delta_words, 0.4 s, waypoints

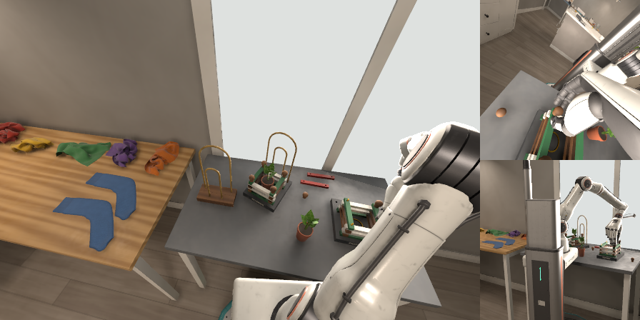R 535 648 315, -1 100 0, -32 0 -95, 31, tips 21 41 177, 34 92 178, 9 94 178, -14 57 89, -30 55 80. Base. Camera 792, 0 70 71, 100 0 0

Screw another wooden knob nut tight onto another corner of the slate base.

R left 2 away 2 ccw 43 close 1t500500500i500500500m500498499r500500504l500500505 B500500500
